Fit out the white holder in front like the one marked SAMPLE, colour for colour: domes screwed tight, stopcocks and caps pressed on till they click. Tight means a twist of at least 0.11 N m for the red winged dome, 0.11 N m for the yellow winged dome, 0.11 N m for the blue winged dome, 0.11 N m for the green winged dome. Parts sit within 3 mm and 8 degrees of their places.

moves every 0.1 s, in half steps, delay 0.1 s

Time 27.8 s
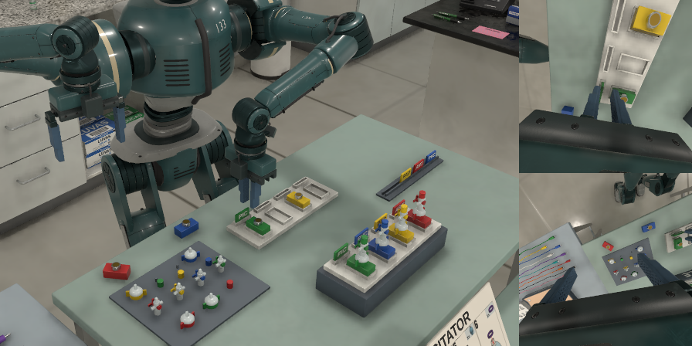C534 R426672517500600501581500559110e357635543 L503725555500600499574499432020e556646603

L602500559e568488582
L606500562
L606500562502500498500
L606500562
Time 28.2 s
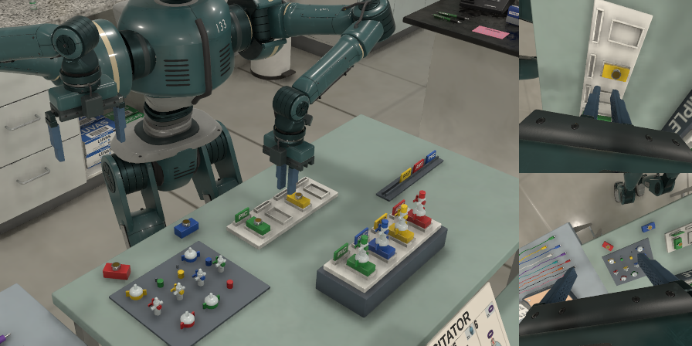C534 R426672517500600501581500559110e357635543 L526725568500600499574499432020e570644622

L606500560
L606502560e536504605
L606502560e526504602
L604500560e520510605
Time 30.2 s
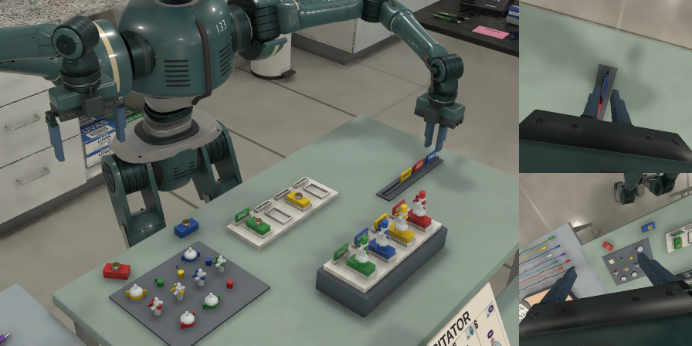C534 R426672517500600501581500559110e357635543 L614728618501600500574499432020e578657682

hold
hold
hold
L500506500
L498514500500500502500
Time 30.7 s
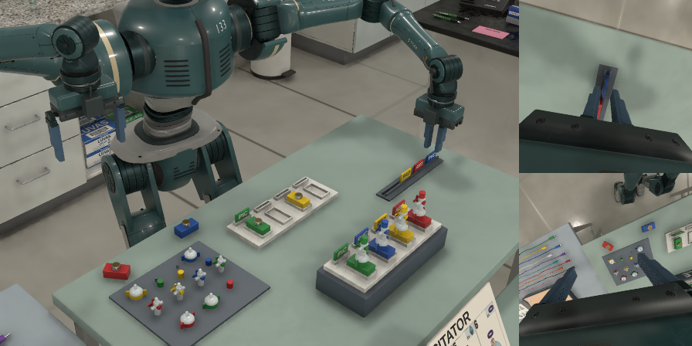C534 R426672517500600501581500559110e357635543 L614729618501600500574499432020e578657682

L498526500
L498532500500500502489
L498526500
L500514500
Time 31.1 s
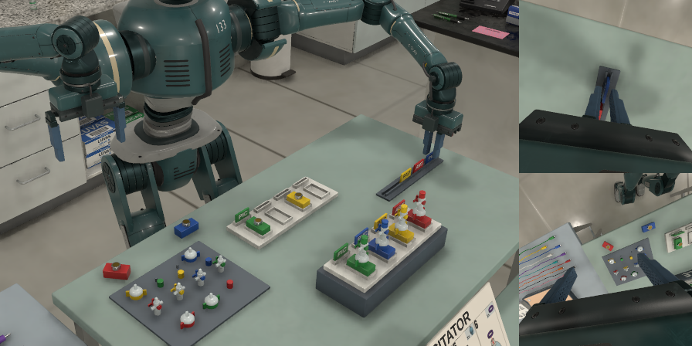C534 R426672517500600501581500559110e357635543 L614734618500600500574500432012e578658681

L500506500
L500502500
hold
L500500500500500500492
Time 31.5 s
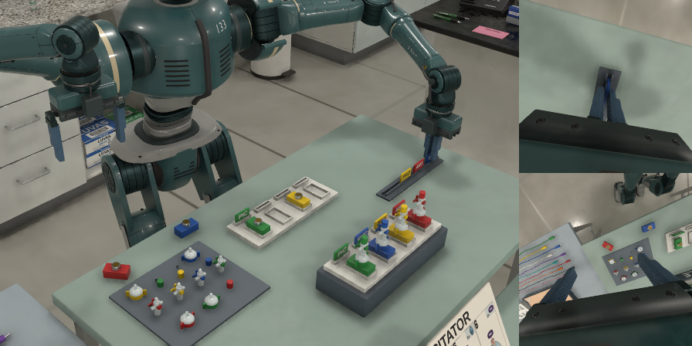C534 R426672517500600501581500559110e357635543 L614735618500600500574500432008e578658681

L500500500
hold
hold
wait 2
L500484500
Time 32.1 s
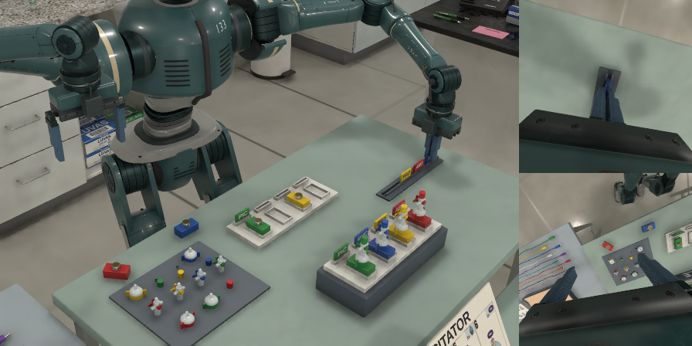C534 R426672517500600501581500559110e357635543 L614735618500600500574500432004e578658681

L494466497
L475452486
L451450474
L422466459
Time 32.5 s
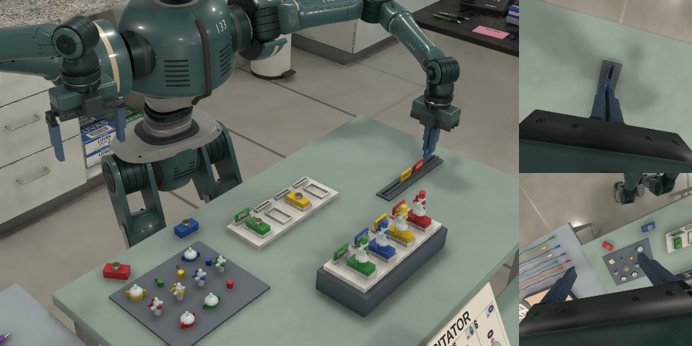C534 R426672517500600501581500559110e357635543 L609727616500600500574500432004e578657683

L401488449e504488484
L388498440e507484473
L386500441e510486459
L384500441e511486447
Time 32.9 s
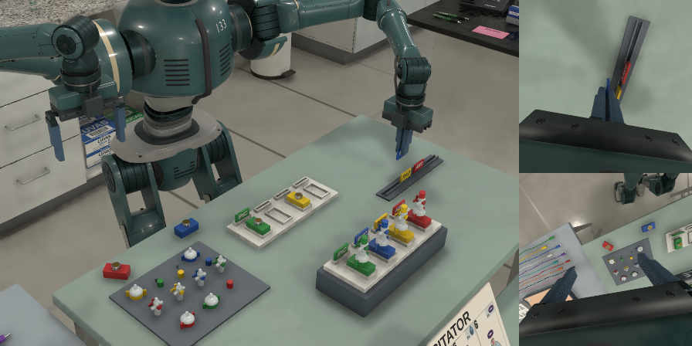C534 R426672517500600501581500559110e357635543 L586725604500600500574500432004e579654677

L386500441e510480439
L388500440e509480427
L386500443e506484417
L386500441e501482407
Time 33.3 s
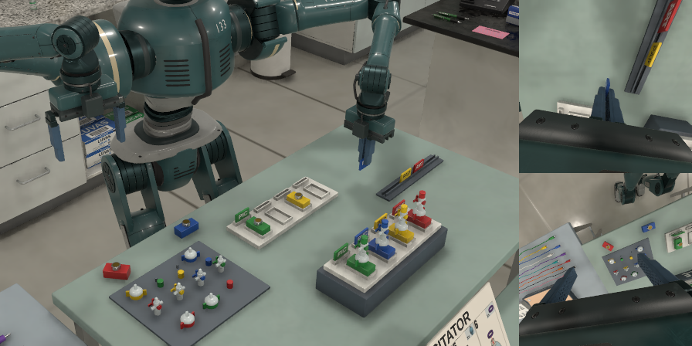C534 R426672517500600501581500559110e357635543 L565725593500600500574500432004e580651666

L386500441e495482400
L386500441e486486391
L386500441e477488390
L388500442e467490389
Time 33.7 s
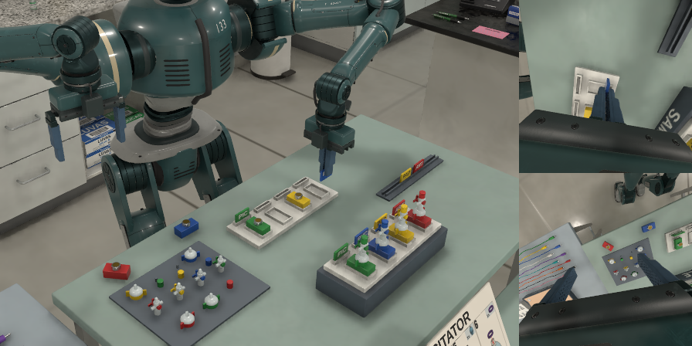C534 R426672517500600501581500559110e357635543 L538725579500600500574499432004e577647638

L388500442e455494386
L390500442
L396500446
L418502458
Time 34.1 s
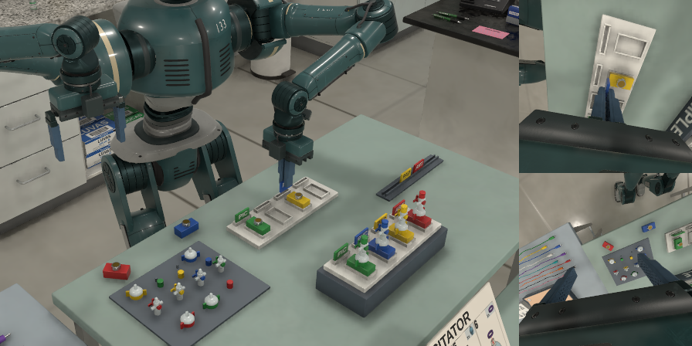C534 R426672517500600501581500559110e357635543 L514725567500600500574500432004e567646615

L443506471
L470514485
L491518493
L500516498
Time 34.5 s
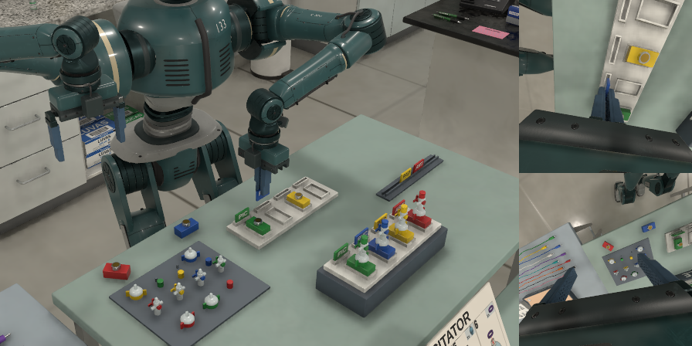C534 R426672517500600501581500559110e357635543 L506728563500600499574500432004e561648608

L502512500
L500508502
hold
L500502500
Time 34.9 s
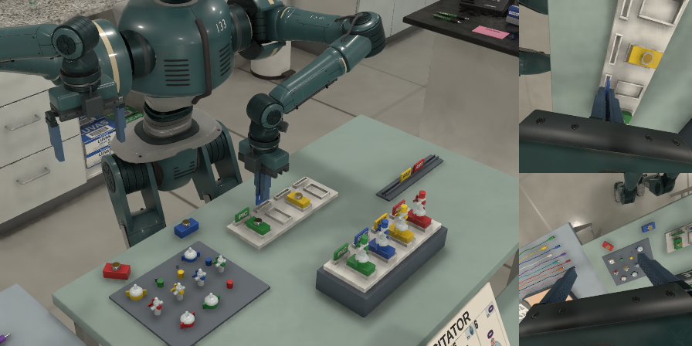C534 R426672517500600501581500559110e357635543 L506729563500600499574499432004e561649608

hold
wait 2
L502504500
L502510498
L502512498
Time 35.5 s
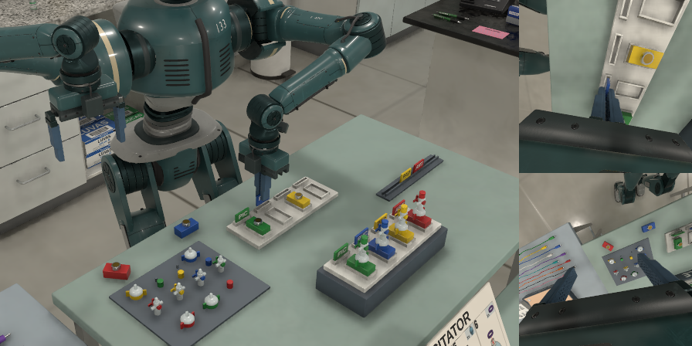C534 R426672517500600501581500559110e357635543 L507731563500600499574499432004e561650608

L500512500
L500510500
L500508500
L500510500
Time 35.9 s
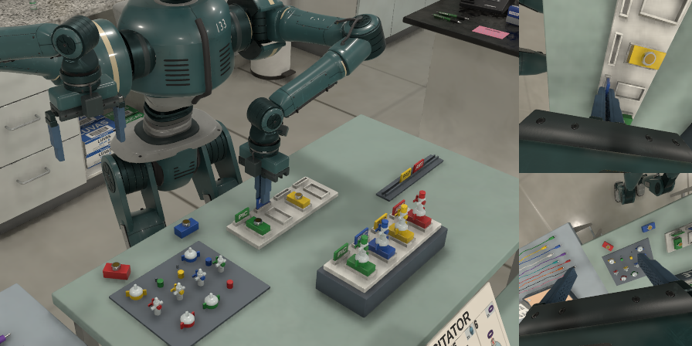C534 R426672517500600501581500559110e357635543 L507732563500600499574499432004e561651607

L500510500500500500500
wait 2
L500506500
L500502502
L498502504
hold
L498500504
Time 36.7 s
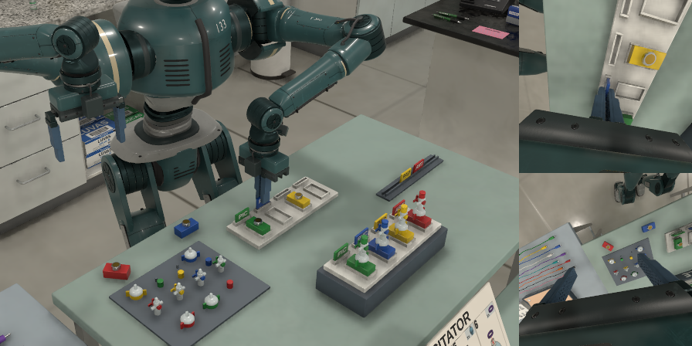C534 R426672517500600501581500559110e357635543 L507732563500600499574499432004e561651607

L498500502
L500502500
L500504500
L500504500
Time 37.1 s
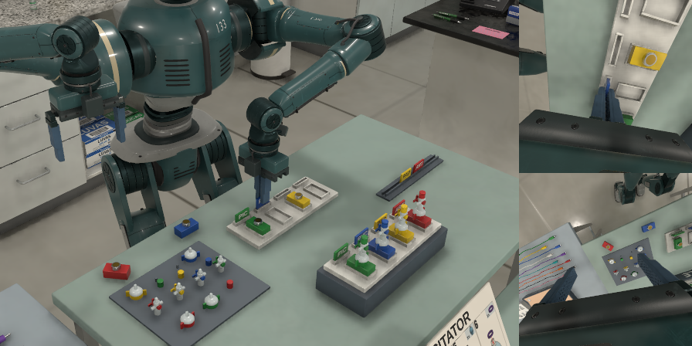C534 R426672517500600501581500559110e357635543 L507732563500600499574499432004e561651607

hold
hold
hold
L500506500
L500512500500500500514
